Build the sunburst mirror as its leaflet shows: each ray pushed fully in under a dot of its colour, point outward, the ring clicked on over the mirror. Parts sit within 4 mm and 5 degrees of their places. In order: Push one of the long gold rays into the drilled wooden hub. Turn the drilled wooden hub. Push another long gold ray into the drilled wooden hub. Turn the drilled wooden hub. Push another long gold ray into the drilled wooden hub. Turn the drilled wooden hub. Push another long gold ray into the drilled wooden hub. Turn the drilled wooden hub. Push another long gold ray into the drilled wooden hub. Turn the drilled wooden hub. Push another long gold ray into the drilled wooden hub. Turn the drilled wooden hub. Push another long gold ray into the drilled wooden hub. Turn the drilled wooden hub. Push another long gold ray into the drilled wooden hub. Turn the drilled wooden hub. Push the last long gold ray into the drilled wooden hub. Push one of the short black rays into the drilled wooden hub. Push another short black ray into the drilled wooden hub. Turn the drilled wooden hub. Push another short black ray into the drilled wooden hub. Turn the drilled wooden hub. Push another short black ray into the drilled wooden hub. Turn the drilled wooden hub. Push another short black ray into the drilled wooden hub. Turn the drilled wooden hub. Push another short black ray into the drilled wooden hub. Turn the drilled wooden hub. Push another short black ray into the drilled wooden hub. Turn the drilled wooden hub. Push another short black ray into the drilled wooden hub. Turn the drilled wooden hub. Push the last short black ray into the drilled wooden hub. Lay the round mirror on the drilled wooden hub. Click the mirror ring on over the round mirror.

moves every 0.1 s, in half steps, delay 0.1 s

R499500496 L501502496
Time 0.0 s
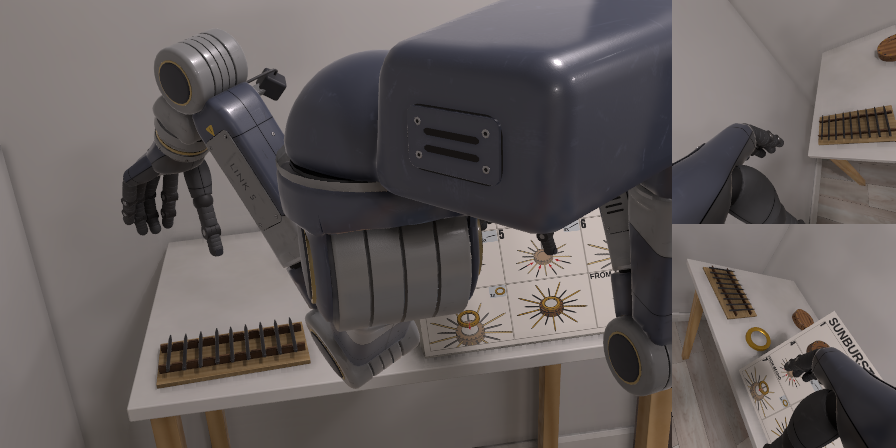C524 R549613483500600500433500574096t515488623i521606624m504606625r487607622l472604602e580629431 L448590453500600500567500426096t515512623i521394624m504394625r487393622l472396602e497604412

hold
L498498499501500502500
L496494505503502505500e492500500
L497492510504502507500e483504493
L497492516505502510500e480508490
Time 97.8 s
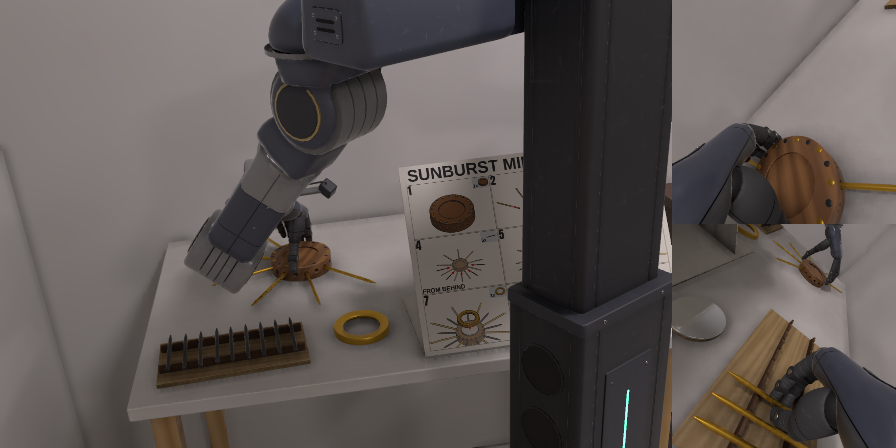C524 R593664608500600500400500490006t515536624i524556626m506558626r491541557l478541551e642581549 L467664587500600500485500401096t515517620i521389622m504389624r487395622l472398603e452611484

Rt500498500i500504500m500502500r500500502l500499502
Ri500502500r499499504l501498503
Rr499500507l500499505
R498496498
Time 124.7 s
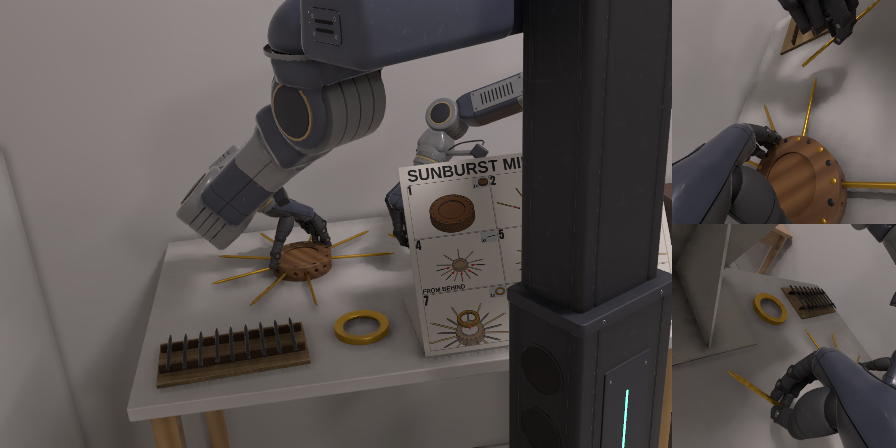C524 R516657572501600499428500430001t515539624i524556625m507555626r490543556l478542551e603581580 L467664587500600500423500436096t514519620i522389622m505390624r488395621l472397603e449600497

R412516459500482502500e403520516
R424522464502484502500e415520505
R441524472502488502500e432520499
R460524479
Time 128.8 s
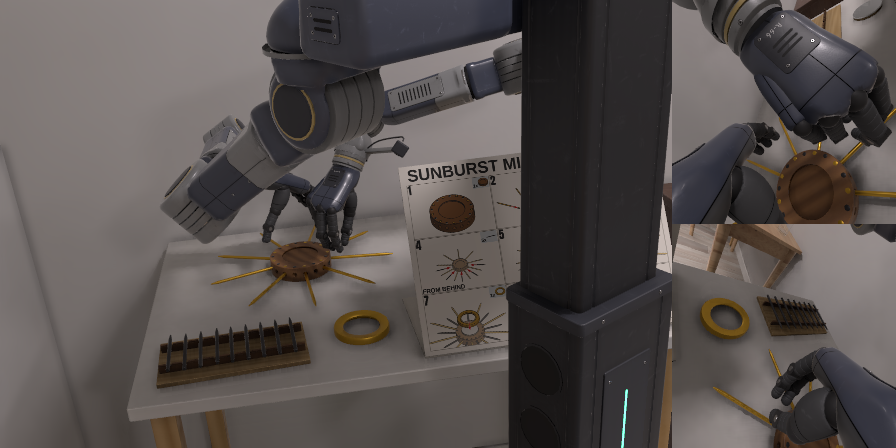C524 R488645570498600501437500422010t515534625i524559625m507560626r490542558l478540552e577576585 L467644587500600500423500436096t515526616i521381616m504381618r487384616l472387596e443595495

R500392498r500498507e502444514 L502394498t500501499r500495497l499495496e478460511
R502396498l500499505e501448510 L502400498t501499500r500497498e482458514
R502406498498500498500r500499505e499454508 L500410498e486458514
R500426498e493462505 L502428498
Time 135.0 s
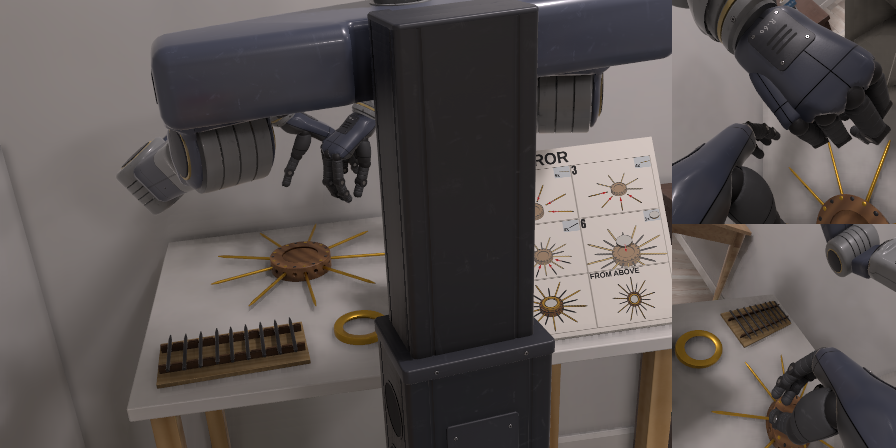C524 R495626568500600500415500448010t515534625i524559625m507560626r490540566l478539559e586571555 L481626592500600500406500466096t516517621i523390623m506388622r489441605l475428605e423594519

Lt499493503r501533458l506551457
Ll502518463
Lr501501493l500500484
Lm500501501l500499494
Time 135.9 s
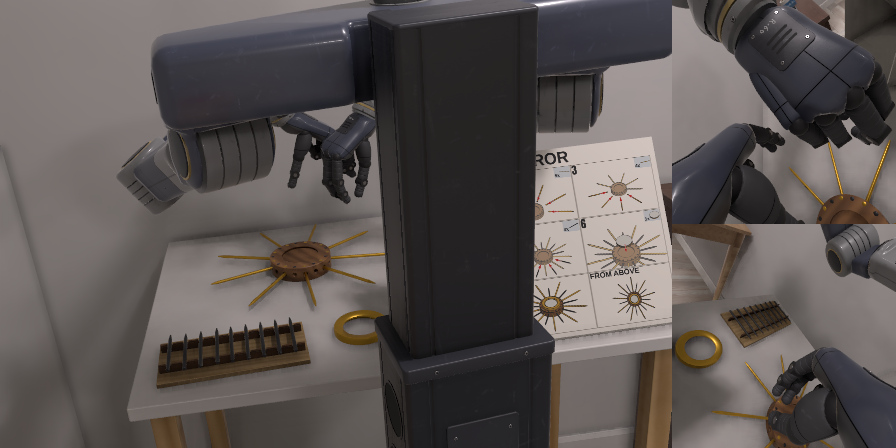C524 R495626568500600500415500448034t515523626i525575627m507568627r490540569l479538561e586571555 L481626592500600500406500466096t515512623i524394624m507394626r490460568l478461560e423594519

Rt500451481i497544482m497552483r497586532l491569535
Rt500471483i496526486m498530486r498572509l489582505
Rt500489490i497511491m499514490r502540492l494557485
Rt501496496m500505496r501516492l500522485
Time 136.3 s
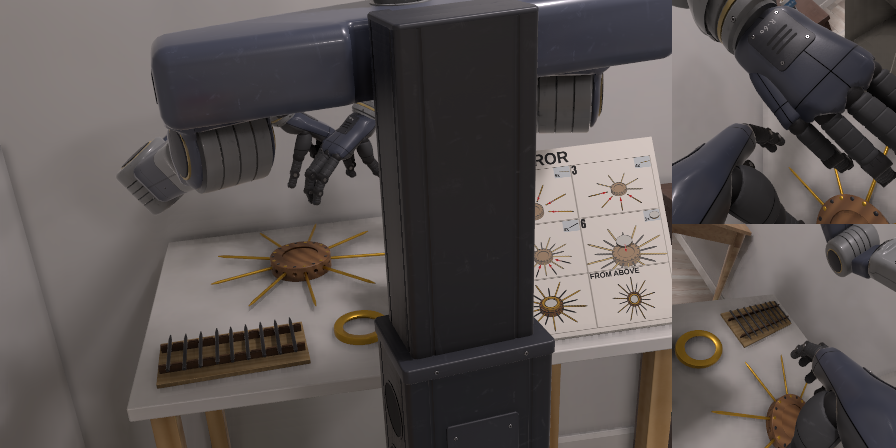C524 R495626568500600500415500448096t514465608i521628609m504627610r486622609l469617593e586571555 L481626592500600500406500466096t515512623i524394624m507394626r490460567l478461560e423594519

Rm500503498l501508491
Rr500506497l500505494e498516499
Re494536499
Re493548496
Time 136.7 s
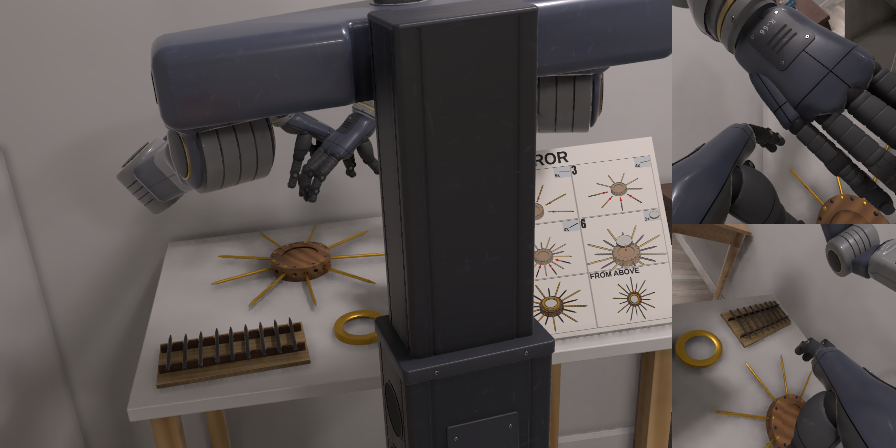C524 R495626568500600500415500448096t516464606i521630607m504630608r487631605l469625584e586575555 L481626592500600500406500466096t515512623i524394624m507394626r490460567l478461560e423594519

Re490540497
hold
hold
hold
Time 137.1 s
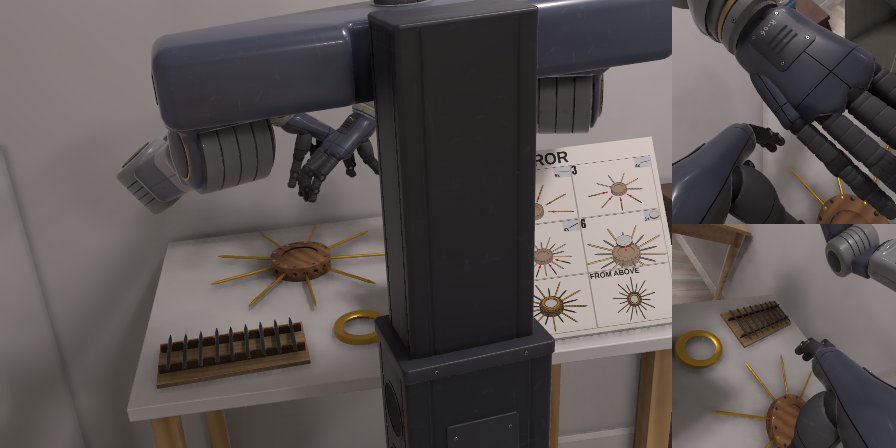C524 R495626568500600500415500448096t516464606i521630607m504630608r487631605l469625583e586580554 L481626592500600500406500466096t515512623i524394624m507394626r490460567l478461560e423594519

R480514512t499505505i500495505m500495505r500493505l501496504 L494506469t500492502i500513502m500508500
R460528523500504500500 L490516440t500488502i500517502m500512500
R462526518500518500500m500494504r500494505 L485524421500502500500i500515501m500511500
R475518511502530501500t500503502i500495504m500494504r500495504l501499501 L483524408500506500500t500489500i500510500m500511500e463542438
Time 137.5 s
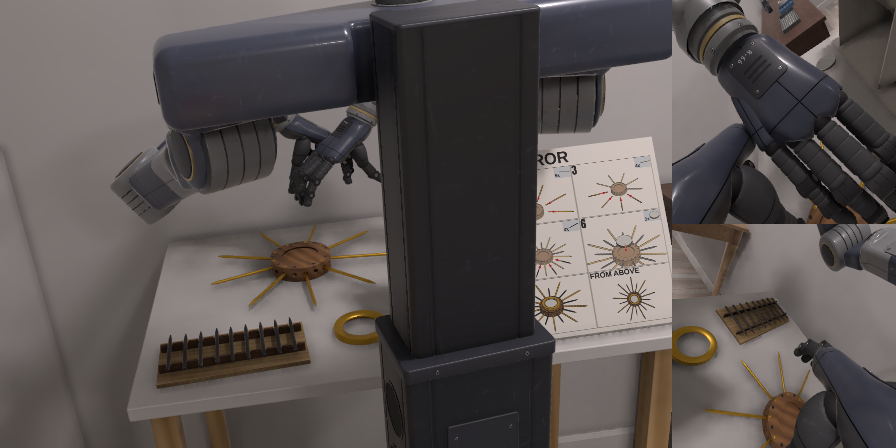C524 R489631569500600501413500451096t515468611i521625611m504626613r487625610l470621587e580582555 L478629583500600499407500464080t515502625i524410626m507404625r490460566l478461560e418600512

R490512531500540500500t500503502i500495504m500495504l500500501 L494526387502514501500t500491500i500510500m500512500e464546429
R496508553491550500500l498504497 L498530375508520502500t500491500i500511500m500512500e465556414
R504498497497496501500t500499499i500503498m500503497r500504497l500499501 L503498502506500501500t501502500i500511500m500512500
Rl499499501 Lt504505500i500512500m500512500
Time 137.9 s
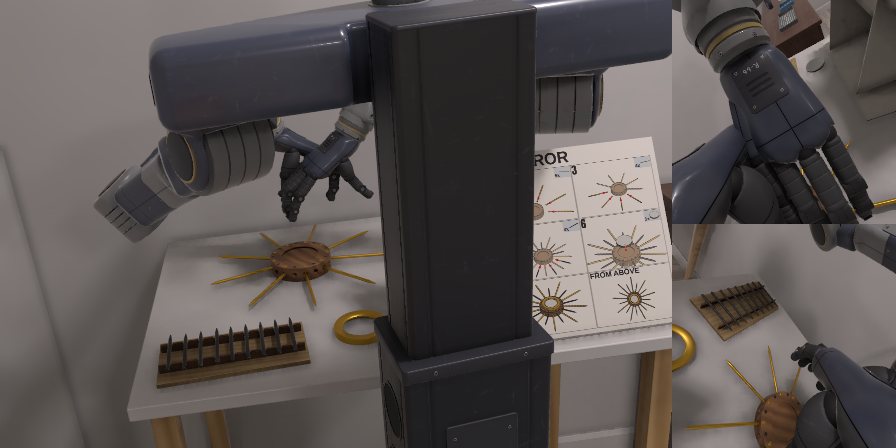C524 R485633567499599513407504463096t515471613i521621615m504621617r487621612l471623586e584581555 L476630577501599488407496463060t510494624i524420626m507416626r490460566l478461560e417600511

Ri500504497l500499501 Li500513500m500512500
Li500514500m500513500
Li500507500m500513500
R504500497 Li500507500m500511500
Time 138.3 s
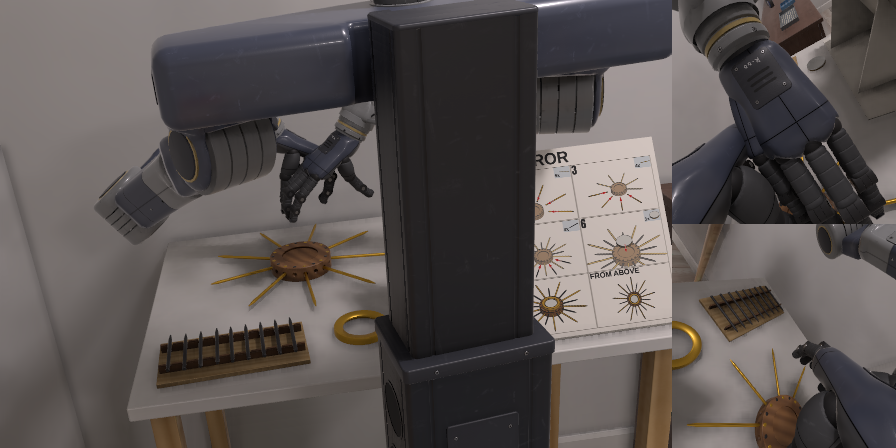C524 R485633566499600509411503455096t515469611i521625612m504625612r487626609l471619590e582582555 L476631577501600493408498462050t515499625i524436626m507432626r490460566l478461560e416602509

Lt500494500i499503499m500501499r500500499l501500499
Lt500499500i500503500m500501500
L502496497503502499500t500491500m500502500
R502500501498502499500 L502496497t500487500
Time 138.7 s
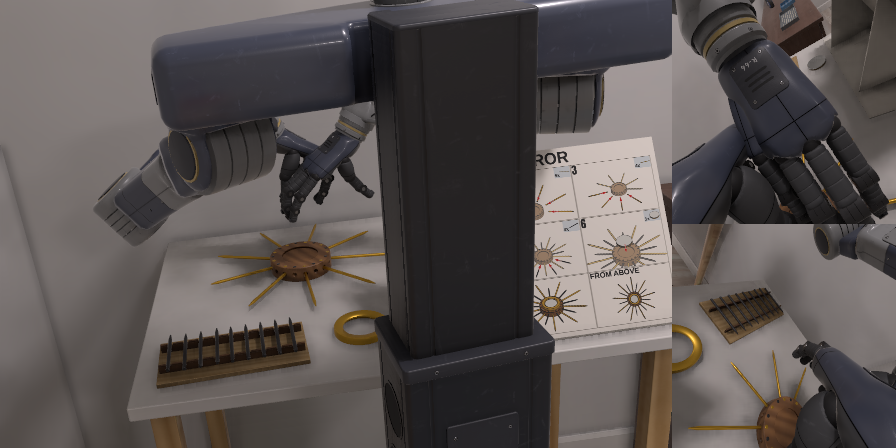C524 R486633566499600508411503455096t515469611i521625612m504625612r487626609l471620590e582582555 L476631577501600494408498462043t515496625i524440626m507437625r490460566l479461559e416602508

hold
Lt500485500
Lt500485500
Lt500485500
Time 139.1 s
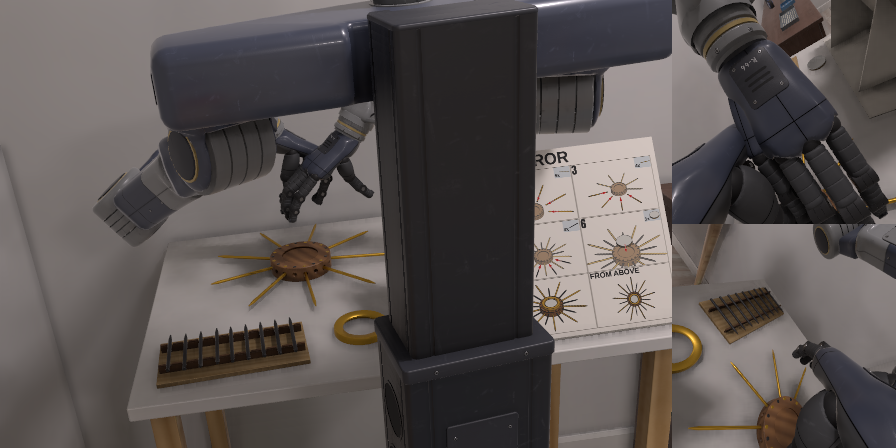C524 R486633566499600508410503456096t515469611i521625612m504625612r487626609l471620589e582582555 L476631577501600494408498462025t515481625i524440626m507441626r490460566l479461559e416602508

Lt500494499i500501499m500501499
Lt501496498i499506498m500505498r500500499l500500499
R504500500t500503502i500495504m500497503r500495504l501498502 L499498497t500497499i500501499m500501499r500499500l500500501
R519500504t500504503m500496504e513496498 L474500502t501492498i499504499m500503499r500499499l500500499
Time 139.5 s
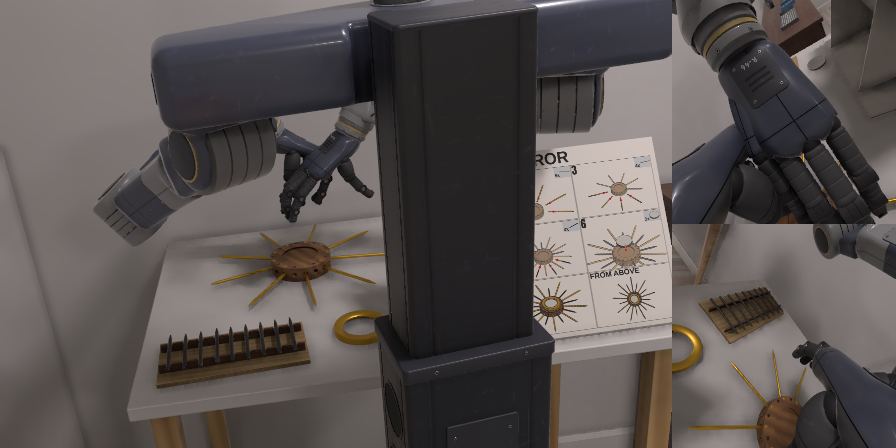C524 R486633566499600508410503456096t515469611i521625612m504625612r487626609l471620589e582582555 L476631577501600494408498462012t515470624i523443625m507443624r490460565l479461559e416602508

R537500507m500496504 L445502504t500492499i500501500m500501500r500499498l500499498
R550498509m499500500 L419506498503504499500t501493499r500500497l500500497
R555498508t500501501i500497501m500499500 L405512486503506499500t500495499i500501499m499501499r500500497e471500466
R549500507i500499500m500499500 L405514465503508499500t499503502i500496501m500496501r500500502l500500502e467506452
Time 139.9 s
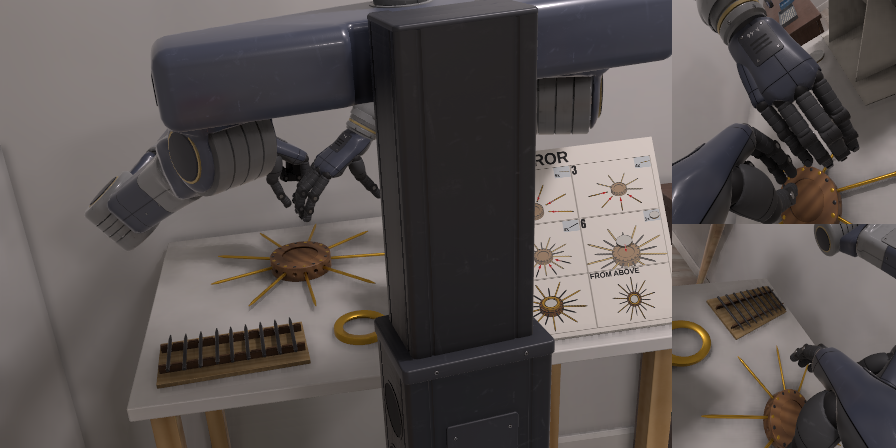C524 R495633568499600507410503456096t515473614i521620616m504622615r487621613l472617592e590582552 L459633577501600495407499464001t516461622i523445624m506445624r490459563l479461557e411602503

R536500506500502500500t500501501i500498501m500498502 L410516443503508502500r500500502l500500502e467516440
R507502508498516499500t500506503i500497502m500497502 L422518427503508502500e471526429
R482502513498530499500t500500499i500501499m500500501 L435520416502508501500r500500502l500500501e479530422
R469502515498536499500t500499499i500502499m500501500 L454522406502510501500e488534418
